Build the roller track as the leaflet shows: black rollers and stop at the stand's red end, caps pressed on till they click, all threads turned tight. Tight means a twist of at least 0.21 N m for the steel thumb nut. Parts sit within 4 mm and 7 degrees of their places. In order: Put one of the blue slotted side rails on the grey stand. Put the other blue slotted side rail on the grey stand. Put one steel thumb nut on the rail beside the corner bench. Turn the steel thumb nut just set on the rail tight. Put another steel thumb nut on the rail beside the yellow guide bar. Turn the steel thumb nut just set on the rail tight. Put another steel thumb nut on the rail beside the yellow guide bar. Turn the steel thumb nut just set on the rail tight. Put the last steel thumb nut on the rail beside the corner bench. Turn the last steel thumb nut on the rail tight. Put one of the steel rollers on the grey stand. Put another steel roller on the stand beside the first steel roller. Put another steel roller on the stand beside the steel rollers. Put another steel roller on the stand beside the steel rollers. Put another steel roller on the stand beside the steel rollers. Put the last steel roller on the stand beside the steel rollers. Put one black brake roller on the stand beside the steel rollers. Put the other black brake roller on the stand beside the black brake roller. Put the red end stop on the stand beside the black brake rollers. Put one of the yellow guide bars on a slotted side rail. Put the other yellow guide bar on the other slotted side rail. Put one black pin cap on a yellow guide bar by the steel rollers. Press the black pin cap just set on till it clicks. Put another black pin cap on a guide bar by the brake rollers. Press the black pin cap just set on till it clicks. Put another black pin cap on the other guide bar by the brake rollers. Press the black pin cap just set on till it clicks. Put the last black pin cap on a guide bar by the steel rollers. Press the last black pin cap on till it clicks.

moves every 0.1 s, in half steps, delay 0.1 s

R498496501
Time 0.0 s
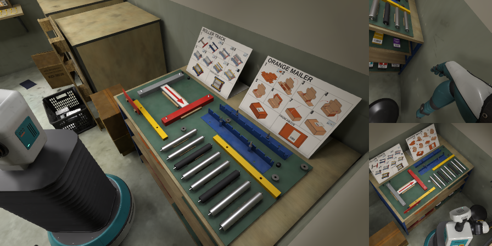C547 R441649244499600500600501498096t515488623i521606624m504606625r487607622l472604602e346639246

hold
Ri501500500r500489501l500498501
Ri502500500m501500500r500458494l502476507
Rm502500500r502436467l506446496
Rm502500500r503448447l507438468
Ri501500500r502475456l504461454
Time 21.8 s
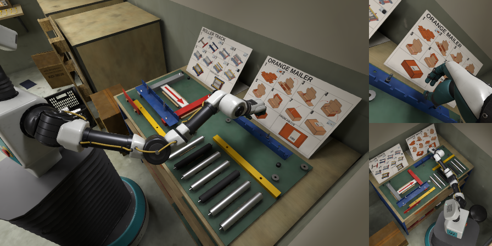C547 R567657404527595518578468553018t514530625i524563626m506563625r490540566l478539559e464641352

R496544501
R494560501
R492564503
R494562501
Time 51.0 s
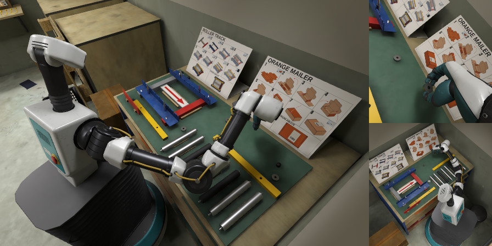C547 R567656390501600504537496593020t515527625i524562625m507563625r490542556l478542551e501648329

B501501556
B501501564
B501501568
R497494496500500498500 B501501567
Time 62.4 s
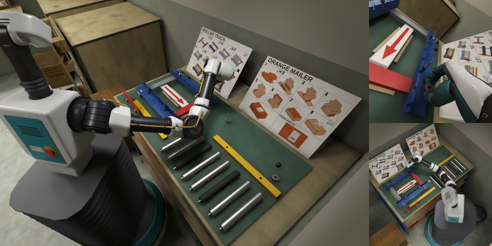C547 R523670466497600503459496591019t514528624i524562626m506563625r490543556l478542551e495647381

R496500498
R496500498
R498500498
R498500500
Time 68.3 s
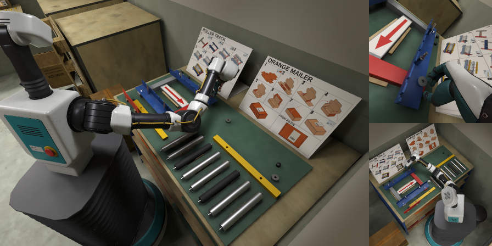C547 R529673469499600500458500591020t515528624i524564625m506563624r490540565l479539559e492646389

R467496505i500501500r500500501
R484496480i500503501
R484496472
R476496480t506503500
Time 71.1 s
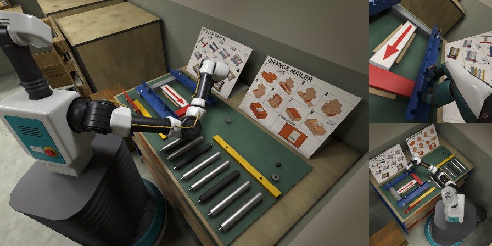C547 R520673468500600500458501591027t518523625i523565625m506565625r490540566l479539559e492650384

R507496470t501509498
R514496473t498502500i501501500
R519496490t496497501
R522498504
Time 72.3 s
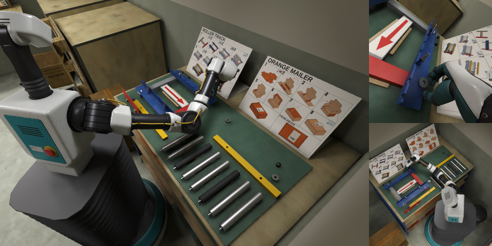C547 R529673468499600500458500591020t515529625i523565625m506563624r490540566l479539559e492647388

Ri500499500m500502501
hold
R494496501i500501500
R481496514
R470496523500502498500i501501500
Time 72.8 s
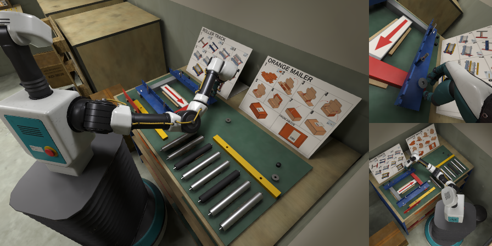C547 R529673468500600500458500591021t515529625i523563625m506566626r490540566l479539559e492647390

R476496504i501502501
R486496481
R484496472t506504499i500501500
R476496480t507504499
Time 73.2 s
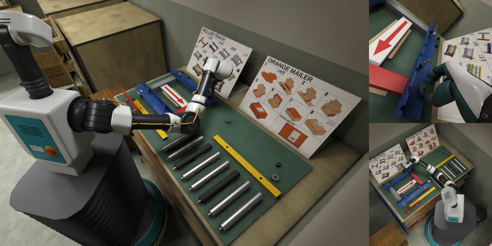C547 R525673470501600500459501591025t510526625i524565626m506566626r490540566l479539559e491649388

R468496495500500502500t508505499
R467496507t508507499
R476496498
R492496481t503511498
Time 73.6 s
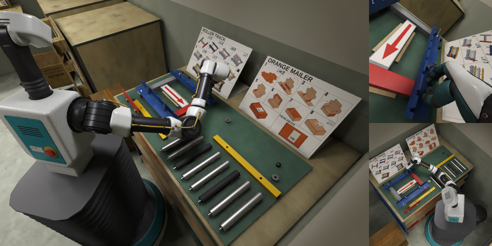C547 R520673468501600499459501591028t517522625i524565625m506566626r490540566l479539559e492650384

R505498472t500509498
R512496475t497501500
R517496490t496497501
R520496506m500497499
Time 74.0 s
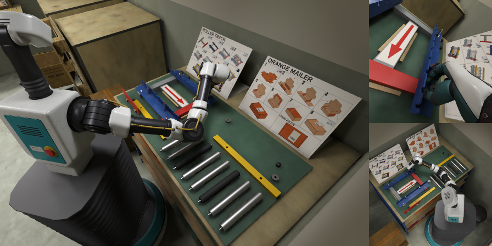C547 R521673464500600500458500591019t519533623i524565625m506568626r490540566l479539559e495648377

R521498512m500494498
R519498508t499498500m500494498
R522496502m500494498
R524496500
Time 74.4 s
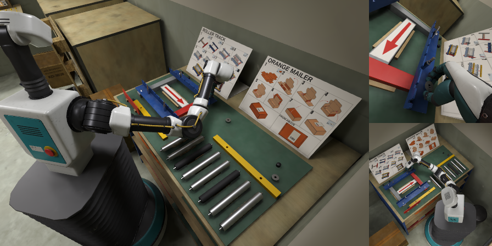C547 R525673466500600500458500591023t516529624i524567626m506566626r490540566l479539559e493648383

R521496508i499495499m500499500
R510498517i498493499m500502501
R486496525i498493499
R466496525i500498500
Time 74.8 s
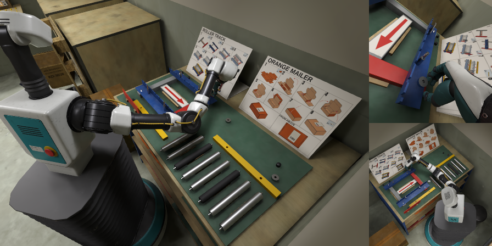C547 R529674468500600500459500591022t515528624i524566625m506563625r490540566l479539559e492647389

R469494505i501501500m500501500
R484496480
R482496472t505503500
R476496480t507504500
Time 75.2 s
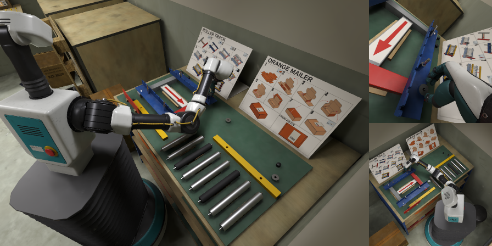C547 R525674470501600500459501591024t510526624i524565625m506565625r490540566l479539559e491649388

R468496495t508504500
R467496507t508506499
R476496498t506509499
R492496481t502511498
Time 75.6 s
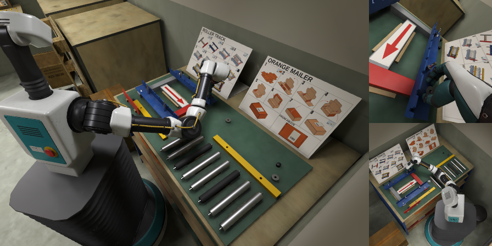C547 R520673467501600499459501591028t517522625i524565625m506565625r490540566l479539559e492650384

R505498472t500509499
R512496475t498502500
R517496490t497497500
R520496506t497496500
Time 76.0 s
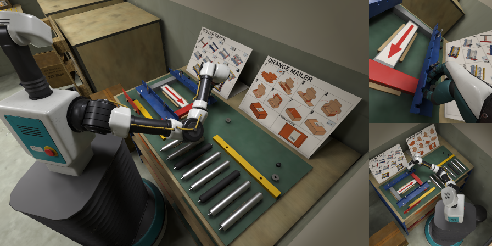C547 R521673464500600500458500591019t518533624i524565625m506568626r490540566l479539559e495648377

R521498512m500494498
R519498508
R522496502m500494498
R524496500i499498500
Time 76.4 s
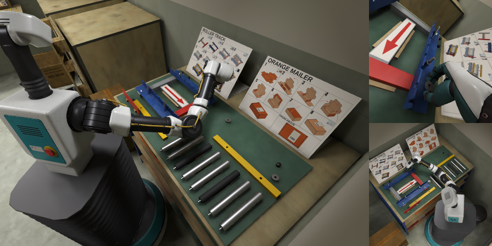C547 R525674466500600500458500591023t516529624i525567626m507566625r490540566l479539559e493648383

R521496508i498495499m500499500
R510498517i498493499m500502501
R486496525i498493499
R464496525i500498500
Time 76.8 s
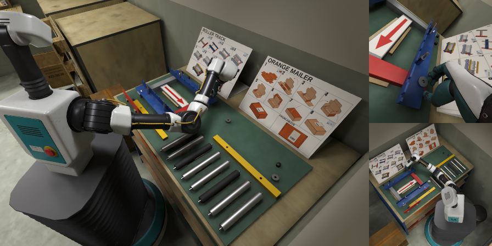C547 R529674468500600500459500591021t516529624i523566625m506564625r490540566l479539559e492647390

R467494505i500501500
R484496480t501501500i501502500
R482496472t505503500
R476496480t507503500
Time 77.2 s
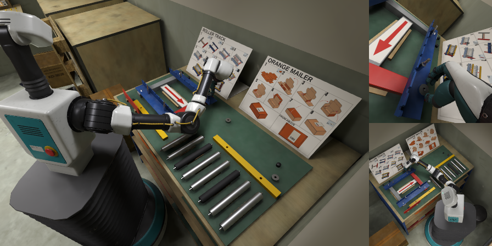C547 R525674469501600500459501591024t510526624i523565625m506565625r490540566l479539559e491649388

R468496495t508504500
R467496507t508506500
R476496498t506509499
R492496481t503511499
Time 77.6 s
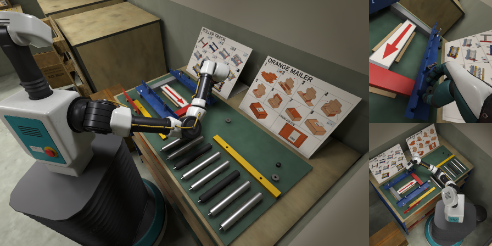C547 R520674468501600499459501591028t516522625i524565625m506565625r490540566l479539559e492650383

R505498472
R512496475t498502499
R517494490t496497500
R520496506
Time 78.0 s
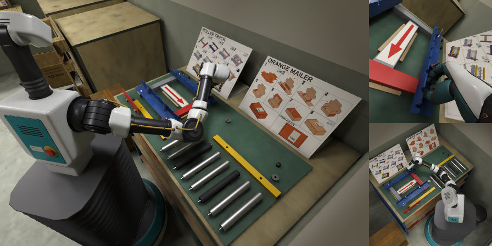C547 R521674464500600500458500591019t519532624i524565625m507568626r490540566l479539559e495648377

R521498512m499495498
R519498508m499494498
R522496502
R524496500m500496499
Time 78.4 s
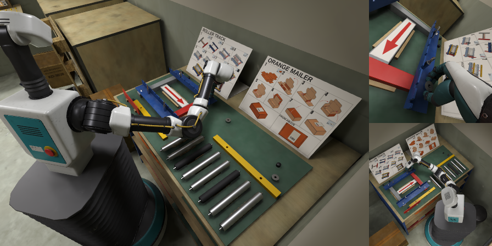C547 R525674466500600500458500591023t515529624i524567626m506567625r490540566l479539559e493648383

R521496508i499495499m500499500
R510496517i498493499m500501501
R486496525i498492499m500502501
R466496525i499497499
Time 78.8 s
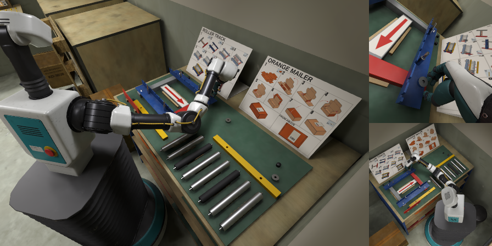C547 R529674468500600500459500591021t515529624i524566625m506564625r490540566l479539559e492647389

R469494505i500501500
R482496480t501501500
R482496472t505503500
R476496480t507503500
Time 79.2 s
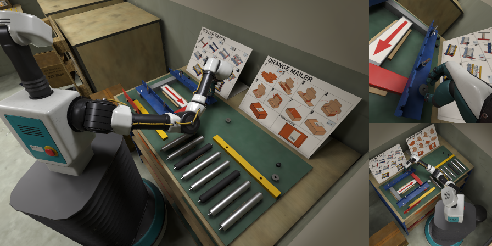C547 R525674469501600500459501591024t510526624i523564625m506565625r490540566l479539559e491649388

R468496495t508504500
R467496507t508506499
R480496498t506509499
R495496484t503511498
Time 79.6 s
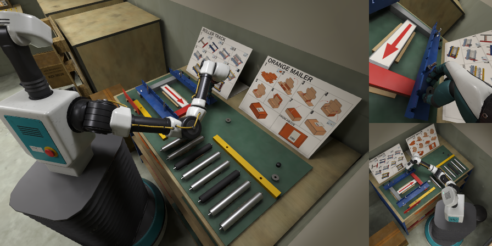C547 R520674468501600499459501591028t516522625i523565625m506565625r490540566l479539559e492650383

R500496482t500509498i501501500
Rt498503499
Rt497498500
Rt497496501
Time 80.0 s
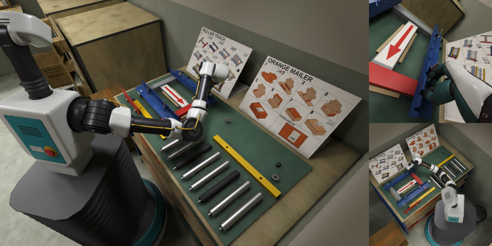C547 R520674465500600500459500591018t518533623i524565625m506565625r490540566l479539559e493649380

hold
hold
R500496496t499499500
R500498496
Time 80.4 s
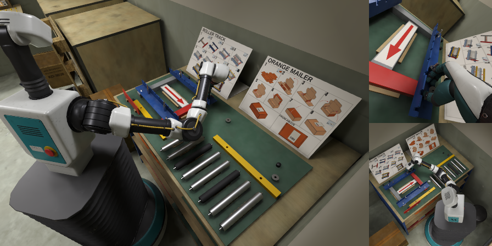C547 R520674465500600500459500591021t516529624i524565625m506565625r490540566l479539559e493649380

hold
hold
hold
R503494488
R510494479
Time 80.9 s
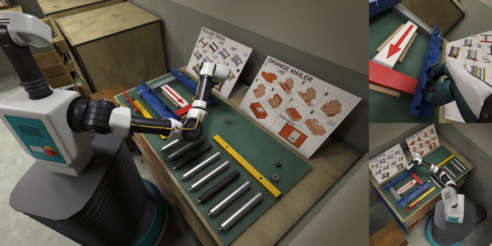C547 R520674465500600500459500591022t515528624i524565625m506565625r490540566l479539559e494649379

R515494487
R518496504
R521498510m500492497
R521498508m500491497
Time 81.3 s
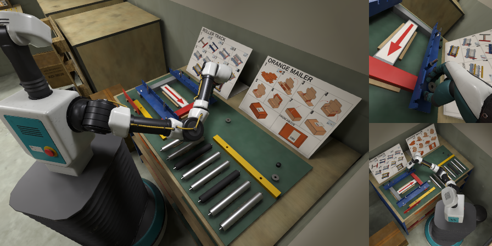C547 R523673464500600500458500591025t515528624i524565625m507571627r490540566l479539559e494648379

R524496502m500492497
R524496500i499496500m500494498
R521498508i498493499
R510498521i498490498m500502501
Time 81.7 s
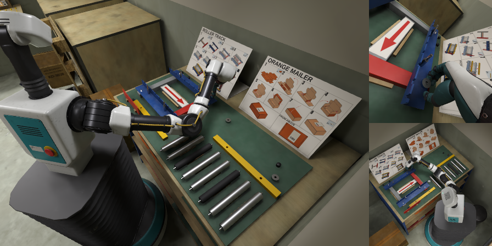C547 R528673466500600500458500591024t515528624i525572626m507563624r490540566l479539559e493647385

R485496529i498490498
R463494527i500497499m500503501
R470494503i500501500
R484496478i501503501
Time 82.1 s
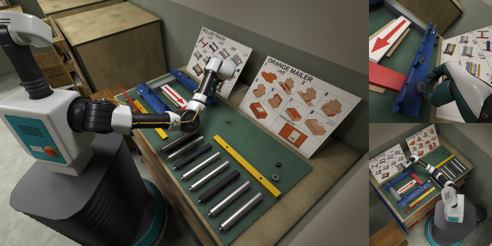C547 R526674471500600500459501591021t514528624i523562625m507564625r490540566l479539559e490648392

R484496472t505503500
R476496480t507502500
R468496497t508503500
R467496507t508505500
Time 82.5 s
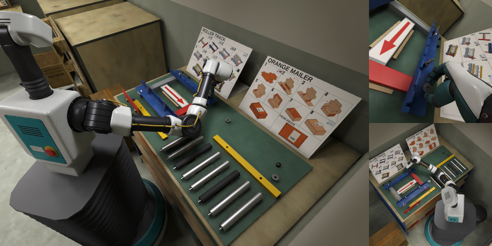C547 R523674467501600500459501591025t511525625i524565626m507565625r490540566l479539559e492649384

R476496498t506508499
R492496479t502510499
R507496470t500509498i500501500
R515496471t497502500
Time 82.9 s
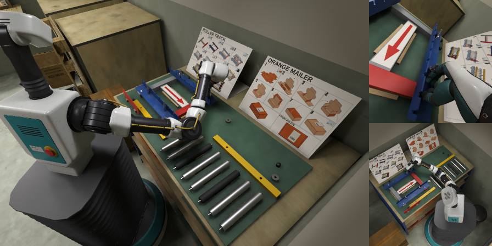C547 R520674466500600499459501591021t519529625i524564625m507565625r490540566l479539559e493650380

R519496488t497498500
R520498504t497497501
R521498512t498497500m499493498
R521496508m499492498
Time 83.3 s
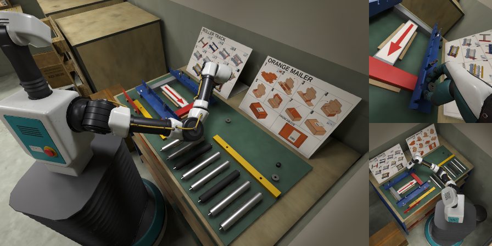C547 R523674464500600500458500591023t516530624i523565625m507571626r490540566l479539559e494648379

R524496502m499492498
R526496498
R517498508i499494499m499496499
R507498517498498498500t500496500i498495498m500505500
